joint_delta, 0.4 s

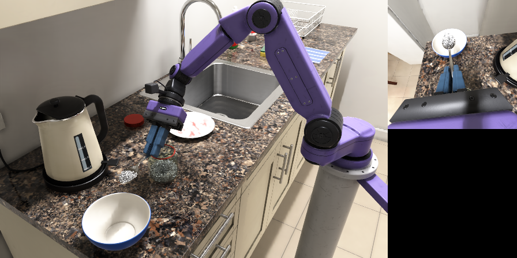R joints -19 56 30 106 60 62 52, 526 -49 135, 47 61 -64, 79 -61 0, 10. Camera 565 612 624, -18 -82 -54, -98 22 0

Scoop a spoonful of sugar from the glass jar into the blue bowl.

R446474492512563426539491
